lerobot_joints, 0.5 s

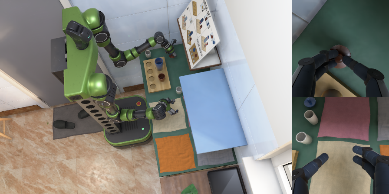R joints 17 -11 130 51 -104 72, 459 -218 158, 52 8 -85, 15 -99 0, 50, tips 0 -34 145, 12 33 147, -12 33 147. L joints 11 1 107 31 -80 111, 543 269 70, 20 14 -97, 58 -82 0, 9, tips 0 13 144, 12 -13 146, -12 -13 146. Torso joints 609. Base. Camera 382 -832 1825, -6 40 -91, 98 -16 -13
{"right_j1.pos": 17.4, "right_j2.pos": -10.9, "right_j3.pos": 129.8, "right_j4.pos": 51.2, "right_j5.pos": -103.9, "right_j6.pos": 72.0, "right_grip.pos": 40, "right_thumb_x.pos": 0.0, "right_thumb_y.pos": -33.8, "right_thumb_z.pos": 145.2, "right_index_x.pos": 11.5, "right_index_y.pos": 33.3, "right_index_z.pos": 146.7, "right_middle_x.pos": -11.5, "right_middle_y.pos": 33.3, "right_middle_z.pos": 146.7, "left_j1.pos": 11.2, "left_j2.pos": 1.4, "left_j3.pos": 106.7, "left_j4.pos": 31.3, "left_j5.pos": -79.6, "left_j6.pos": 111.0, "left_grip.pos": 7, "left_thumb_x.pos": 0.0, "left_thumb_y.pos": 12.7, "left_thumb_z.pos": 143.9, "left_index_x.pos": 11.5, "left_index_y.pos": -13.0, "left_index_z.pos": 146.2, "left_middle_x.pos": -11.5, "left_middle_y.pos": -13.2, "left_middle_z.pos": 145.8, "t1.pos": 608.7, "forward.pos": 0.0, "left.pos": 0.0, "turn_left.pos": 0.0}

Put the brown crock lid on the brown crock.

{"right_j1.pos": 17.4, "right_j2.pos": -11.0, "right_j3.pos": 129.9, "right_j4.pos": 51.2, "right_j5.pos": -103.9, "right_j6.pos": 72.0, "right_grip.pos": 40, "right_thumb_x.pos": 0.0, "right_thumb_y.pos": -33.7, "right_thumb_z.pos": 145.2, "right_index_x.pos": 11.5, "right_index_y.pos": 34.0, "right_index_z.pos": 146.4, "right_middle_x.pos": -11.5, "right_middle_y.pos": 34.0, "right_middle_z.pos": 146.4, "left_j1.pos": -1.3, "left_j2.pos": 4.1, "left_j3.pos": 111.5, "left_j4.pos": 30.6, "left_j5.pos": -86.1, "left_j6.pos": 116.0, "left_grip.pos": 0, "left_thumb_x.pos": 0.0, "left_thumb_y.pos": 6.2, "left_thumb_z.pos": 141.3, "left_index_x.pos": 11.5, "left_index_y.pos": -6.5, "left_index_z.pos": 143.6, "left_middle_x.pos": -11.5, "left_middle_y.pos": -7.7, "left_middle_z.pos": 143.8, "t1.pos": 608.8, "forward.pos": -0.2, "left.pos": -0.2, "turn_left.pos": 0.0}
